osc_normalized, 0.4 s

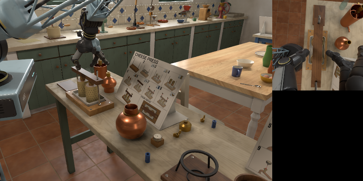R 389 417 225, -16 38 -91, 92 40 1, 54, tips 0 -40 176, 30 124 157, 0 38 178, -30 119 162. Camera 336 -713 580, 26 87 -42, 96 -28 0

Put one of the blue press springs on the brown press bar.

[0.015, -0.022, 0.068, 0.000, -0.001, -0.028, 0.37, 0.000, 0.024, 0.000, 0.000, 0.000, 0.000, 0.000, -0.032, 0.000, 0.000, 0.016, -0.017]
